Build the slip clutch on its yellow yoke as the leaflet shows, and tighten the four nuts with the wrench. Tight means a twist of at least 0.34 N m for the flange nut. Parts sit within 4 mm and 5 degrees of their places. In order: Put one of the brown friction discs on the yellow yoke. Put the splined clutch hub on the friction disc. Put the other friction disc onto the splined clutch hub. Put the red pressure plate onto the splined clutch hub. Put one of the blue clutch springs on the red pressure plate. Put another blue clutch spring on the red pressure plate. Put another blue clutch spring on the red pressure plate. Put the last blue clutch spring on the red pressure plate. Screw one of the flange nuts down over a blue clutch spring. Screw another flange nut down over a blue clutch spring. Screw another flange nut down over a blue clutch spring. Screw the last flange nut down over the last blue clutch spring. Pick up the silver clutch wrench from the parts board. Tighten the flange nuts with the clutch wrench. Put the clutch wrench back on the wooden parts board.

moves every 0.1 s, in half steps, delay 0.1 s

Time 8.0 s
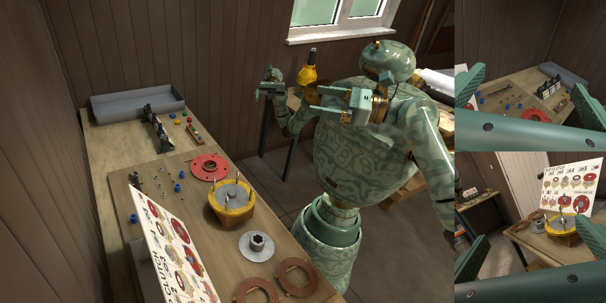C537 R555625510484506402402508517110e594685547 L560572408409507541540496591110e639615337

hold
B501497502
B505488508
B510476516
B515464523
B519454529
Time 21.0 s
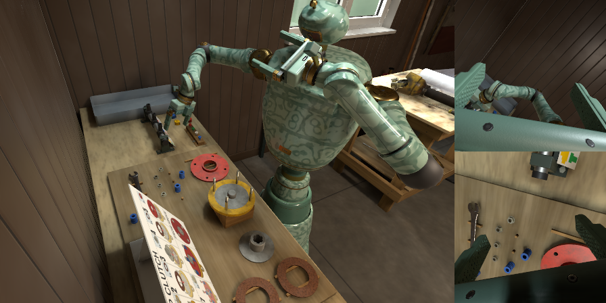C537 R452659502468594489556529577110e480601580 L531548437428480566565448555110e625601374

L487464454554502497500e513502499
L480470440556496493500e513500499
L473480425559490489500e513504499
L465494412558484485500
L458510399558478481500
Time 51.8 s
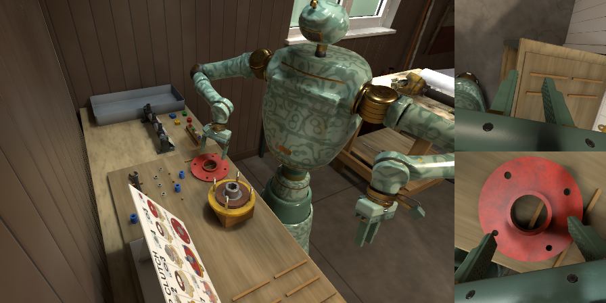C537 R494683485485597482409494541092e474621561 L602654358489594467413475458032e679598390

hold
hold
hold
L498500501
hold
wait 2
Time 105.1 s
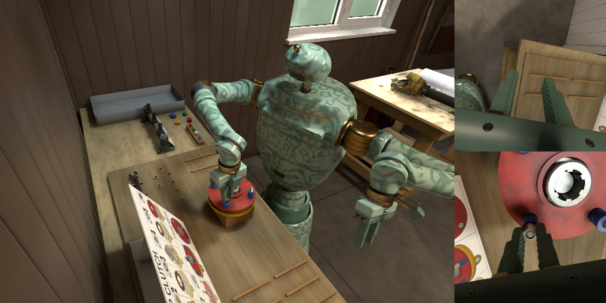C537 R512666407502600499592499540016e486602475 L602654358489594467413475458032e676624386

R500500500500618500500
R500500500500616500500e515476498
R500500500500616500500e504494500
R500500500500618500500e498502501
R502502499500618500500e499504498
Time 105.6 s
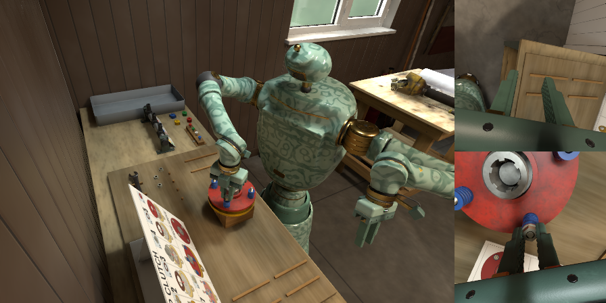C537 R512666407502600499578498437016e490596475 L602654358489594467413476458032e676624386

R502502499500620500500e502500499
R500502500500610500500e503496501
R500502500500568500500
hold
hold
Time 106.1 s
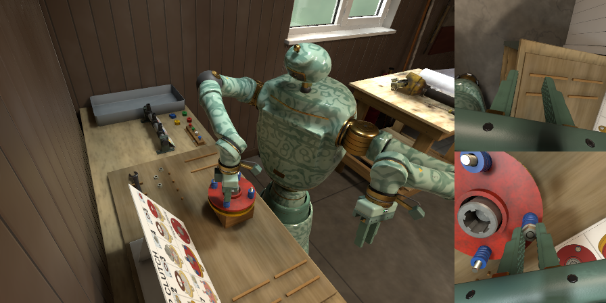C537 R512666407502600499503499400016e490595475 L602654358489594467413475458032e676624386

hold
R500502500500500500512
hold
hold
hold
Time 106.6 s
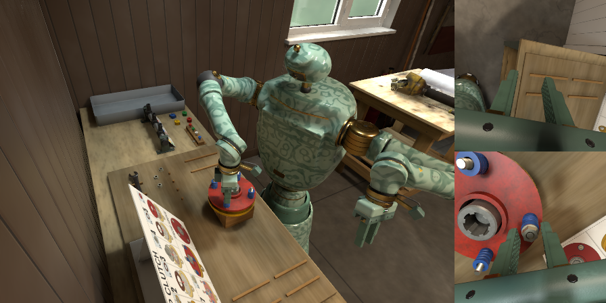C537 R512667406502600499502499400028e490595475 L602654358489594467413476458032e676624386

R501498502500472500500
R501496502500426500500
R498496501500396500500
R498498501500384500500
R500500500500382500500
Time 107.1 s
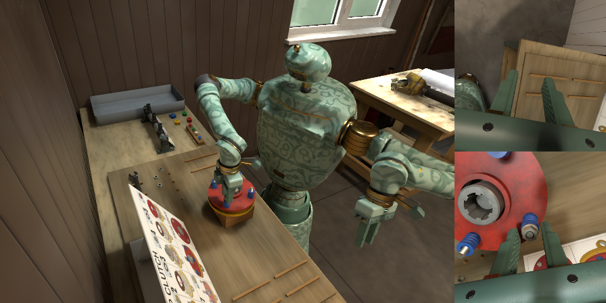C537 R512666407502600499556498417028e486602475 L602654358489594467413475458032e676624386

R501500502500382500500
R501500502500382500500
R501500502500384500500
R500500500500384500500
R500500500500382500500
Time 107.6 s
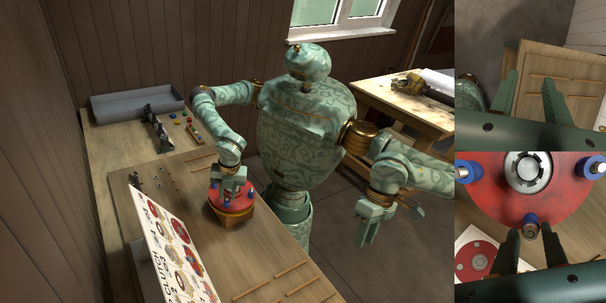C537 R512666407502600499599498511028e483613475 L602654358489594467413475458032e676624386

R500500500498382501500
R501500502498382501500
R501498502500382500500
R501498502500384500500
R500500500500384500500
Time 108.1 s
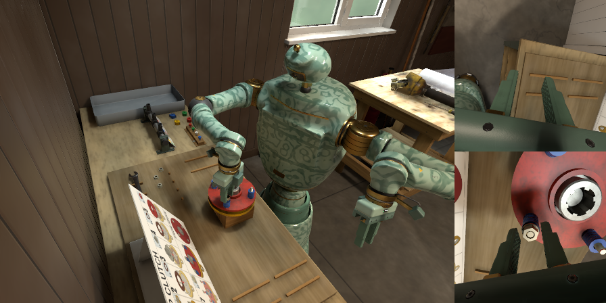C537 R511665407502600499535500594028e483623474 L602654358489594467413475458032e676624386

R500500500500384500500
R501500502500382500500
R501500502498382501500e509542492
R501500502498382501500
R501500502500384500500e509522495
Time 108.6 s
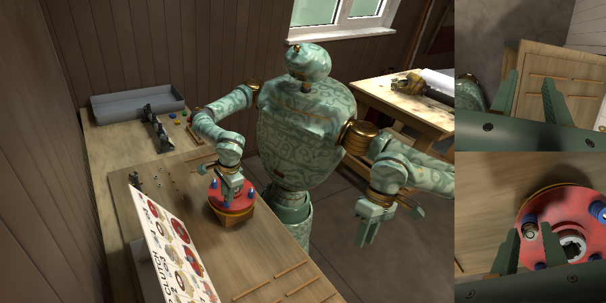C537 R511666407502600499433502574028e485633472 L602654358489594467413475458032e676624386

R501500502500384500500e503506498
R500500500500384500500e500500500
R498500501500384500500e498498501
R498498501500384500500e498498501
R501498502500408500500
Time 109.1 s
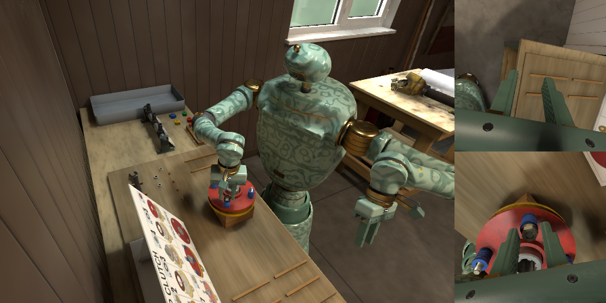C537 R511666407502600500403502476028e485634472 L602654358489594467413476458032e676624386

R501498502500454500500
R500500500500488500479
R501500502
hold
hold
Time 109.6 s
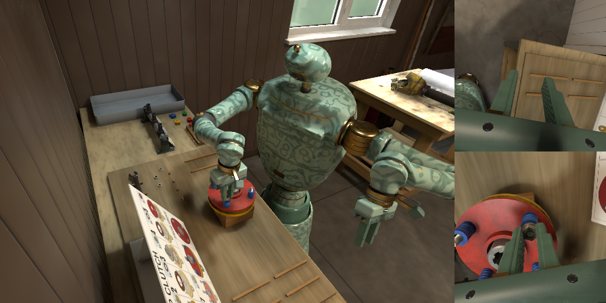C537 R511666407502600500415502447016e485635471 L602654358489594467413475458032e676624386

R500500500500526500500
R500500500500572500500
R498500501500604500500
R498500501500614500500
R498500501500616500500
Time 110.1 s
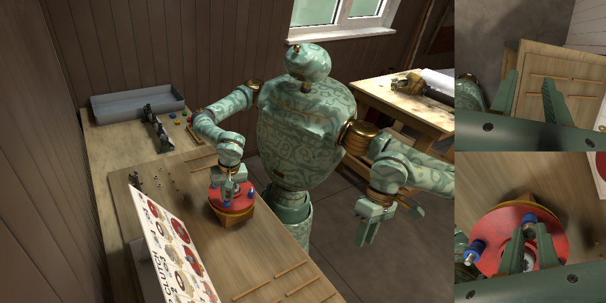C537 R511666407502600499400502500016e483629473 L602654358489594467413475458032e676624386

R498500501501616502500
R498500501501616502500
R498500501500614500500
R498500501500614500500
R498500501501616502500
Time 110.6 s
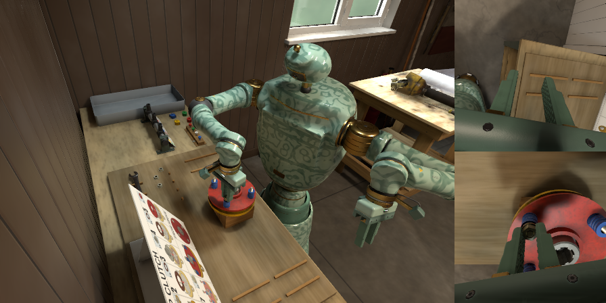C537 R512666407503600499451502587016e482618474 L602654358489594467413475458032e676624386

R498500501501616502500
R498500501500614500500
R498500501502614499500
R498500501503614501500
R498500501501616502500
